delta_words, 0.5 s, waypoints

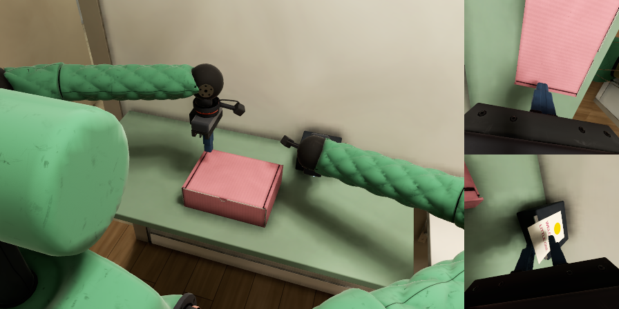R 247 802 910, 22 67 71, 20 -74 64, 28. L -66 747 889, 0 100 0, -31 0 -95, 0. Base. Camera 1689, 0 66 75, 100 0 0

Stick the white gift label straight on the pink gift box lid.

R right 1 up 12 away 1 L right 0
